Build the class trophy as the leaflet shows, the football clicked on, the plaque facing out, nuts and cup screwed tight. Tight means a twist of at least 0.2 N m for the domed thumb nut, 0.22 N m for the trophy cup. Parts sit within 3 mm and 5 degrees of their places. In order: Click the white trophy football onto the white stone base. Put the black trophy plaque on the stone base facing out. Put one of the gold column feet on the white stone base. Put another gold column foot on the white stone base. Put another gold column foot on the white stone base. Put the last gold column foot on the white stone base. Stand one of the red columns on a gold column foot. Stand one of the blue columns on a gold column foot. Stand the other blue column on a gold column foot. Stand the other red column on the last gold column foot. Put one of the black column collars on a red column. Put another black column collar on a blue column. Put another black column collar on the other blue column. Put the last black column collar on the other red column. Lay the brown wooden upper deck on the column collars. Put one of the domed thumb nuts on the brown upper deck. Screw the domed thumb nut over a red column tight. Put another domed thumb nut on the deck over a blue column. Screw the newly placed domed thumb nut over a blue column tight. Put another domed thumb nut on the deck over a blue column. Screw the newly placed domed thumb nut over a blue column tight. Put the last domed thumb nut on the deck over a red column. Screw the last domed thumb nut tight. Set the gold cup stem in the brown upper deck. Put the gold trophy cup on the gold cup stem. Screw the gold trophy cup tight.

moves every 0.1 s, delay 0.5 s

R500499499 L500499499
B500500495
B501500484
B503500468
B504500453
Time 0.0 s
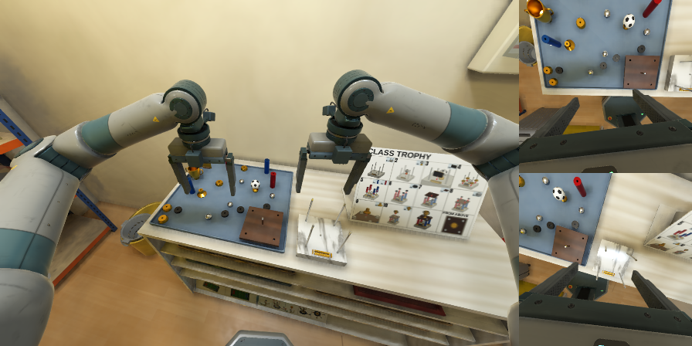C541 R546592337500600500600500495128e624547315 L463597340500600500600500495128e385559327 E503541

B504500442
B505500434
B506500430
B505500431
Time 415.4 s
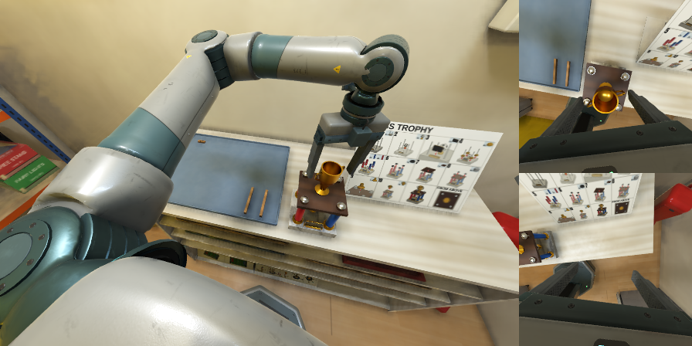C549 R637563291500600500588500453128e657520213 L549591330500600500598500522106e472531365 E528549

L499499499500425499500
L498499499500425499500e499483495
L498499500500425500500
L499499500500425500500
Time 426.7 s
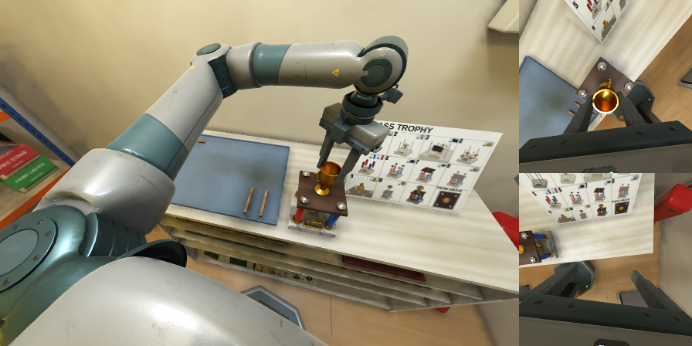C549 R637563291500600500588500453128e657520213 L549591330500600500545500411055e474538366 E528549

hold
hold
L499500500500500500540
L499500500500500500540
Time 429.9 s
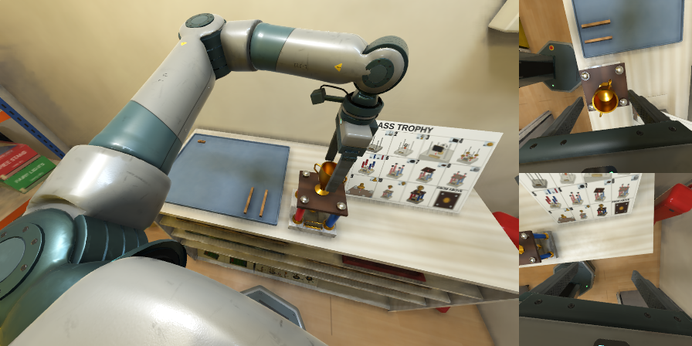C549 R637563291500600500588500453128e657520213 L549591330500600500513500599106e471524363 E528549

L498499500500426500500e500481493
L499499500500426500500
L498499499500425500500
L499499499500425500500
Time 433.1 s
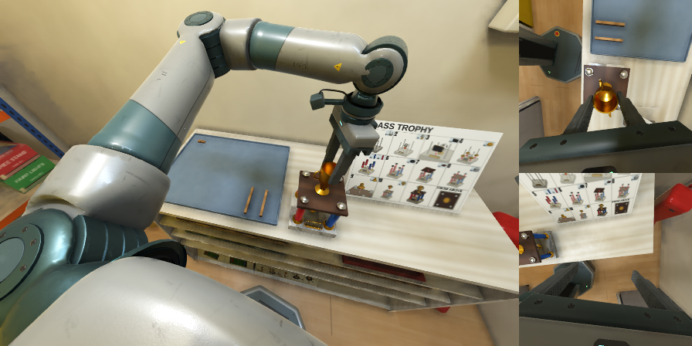C549 R637563291500600500588500453128e657520213 L549591330500600500509500600055e471525364 E528549

L499500499500574500500
L499500499500575500500e504512501
L499500499500575500500
L499500499500575500500
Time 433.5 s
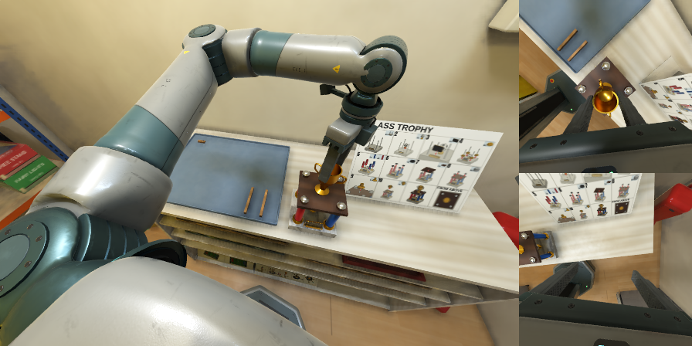C549 R637563291500600500588500453128e657520213 L549591330500600500580500561055e472530365 E528549

L499500500500574500500
L499500500500574500500
L499500500500574500500
L499500500501575500500e504510500
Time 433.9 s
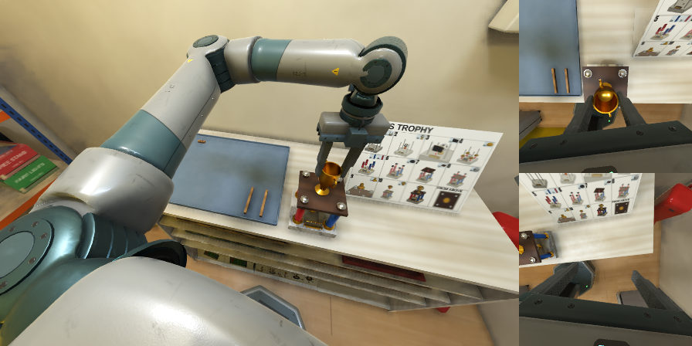C549 R637563291500600500588500453128e657520212 L549591330500600500599500483055e473534365 E528549

L499500500501570500500
L499500500500550500500
hold
hold
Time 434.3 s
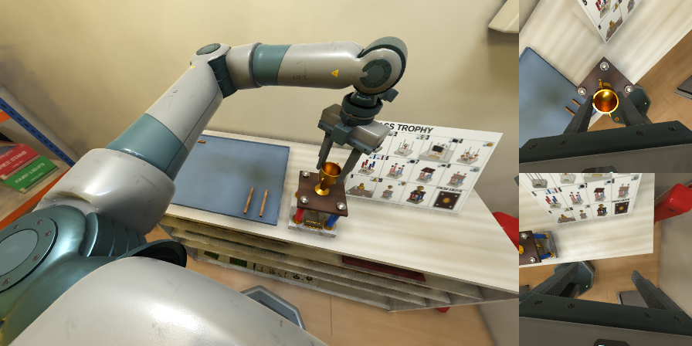C549 R637563291500600500588500453128e657520212 L549591330500600500554500416055e473538366 E528549

hold
hold
L499500500500500500540
L499500500500500500540
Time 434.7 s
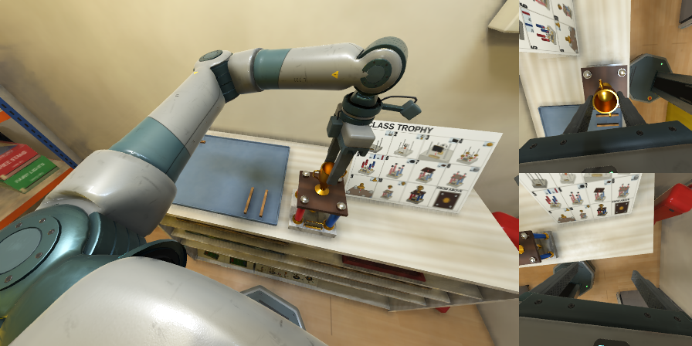C549 R637563291500600500588500453128e657520213 L549591330500600500481500402055e474541366 E528549

L498500500500500500540
L498499499501500500515
hold
hold
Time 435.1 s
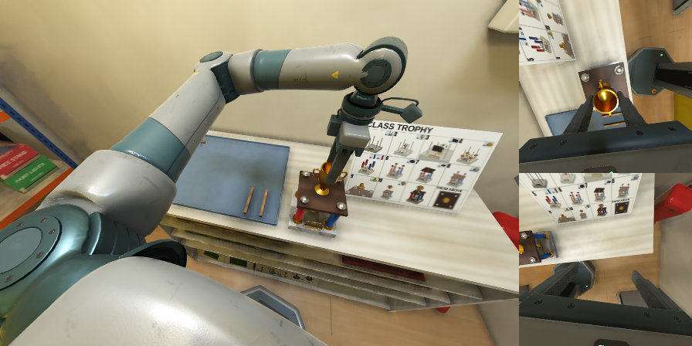C549 R637563291500600500588500453128e657520213 L549591330500600500472500404055e474541366 E528549

L499499499500499499500
L499499499500486499500
L499499500500465499500
L498499500500445500500
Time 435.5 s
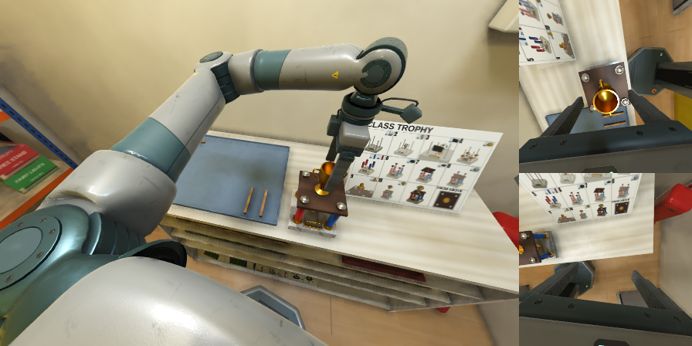C549 R637563291500600500588500453128e657520212 L549592330500600500472500404106e474541366 E528549

L498499500499434500500
L498499499499430500500e498489499
L499498499500429500500
L499498499500429500500
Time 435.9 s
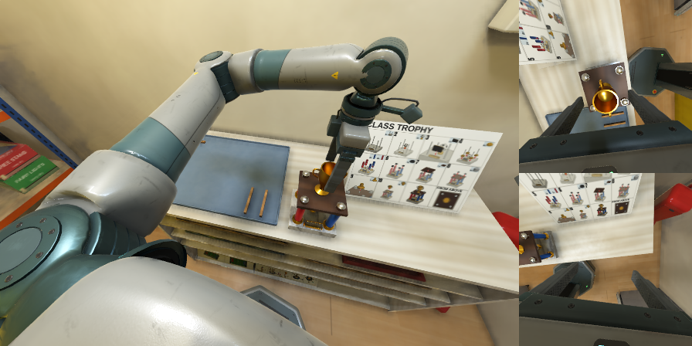C549 R637563291500600500588500453128e657520212 L549591330500600500475500403106e474541366 E528549

L499499500500429500500
L498499500500429499500
L498499500500429499500
L498499499500428499500e496487499
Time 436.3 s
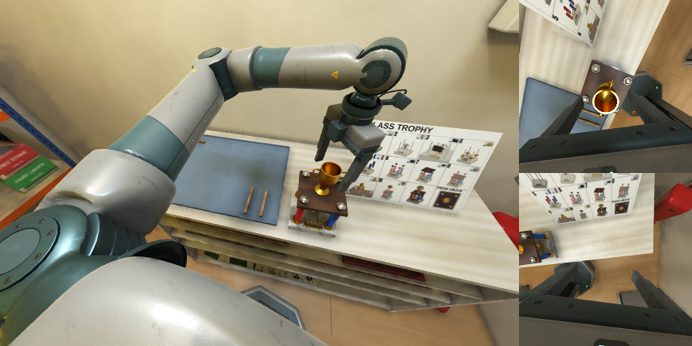C549 R637563291500600500588500453128e657520213 L549591330500600500539500408106e473539366 E528549

L499499499500428500500
L499499499499428500500
L499499499500429500500
L498499500500429499500
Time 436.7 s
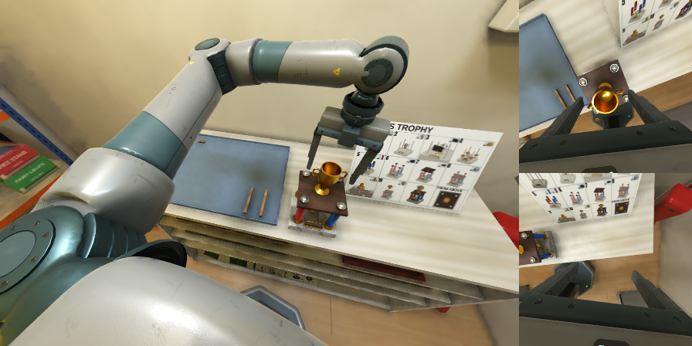C549 R637563291500600500588500453128e657520213 L549591330500600500593500463106e473535365 E528549

L498499500500429499500e498486497
L498499500500428499500
L499498499500428499500
L499499499500428500500
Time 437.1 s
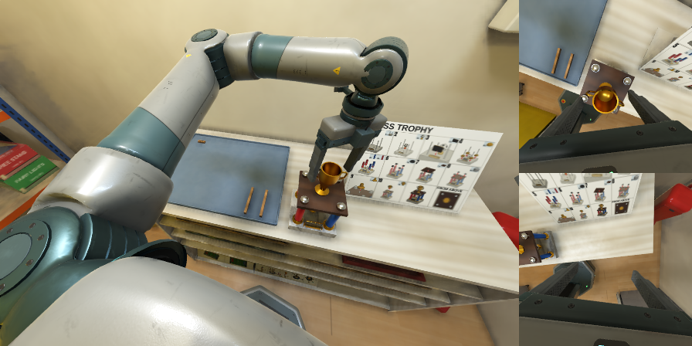C549 R637563291500600500588500453128e657520213 L549591329500600500591500541106e472531365 E528549

L499499499500429500500
L498500500500443500500
L498499500500464499460
L498499500500483499460
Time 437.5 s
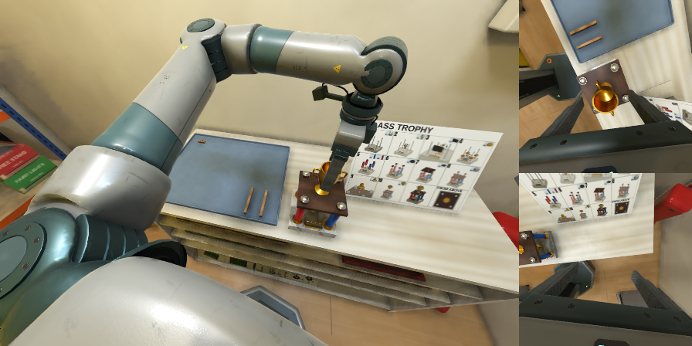C549 R637563291500600500588500453128e657520212 L549591330500600500535500594106e471526364 E528549

L498499499500494500460
L499499499500499500460
L499499499500500500460
L499499500500500500490
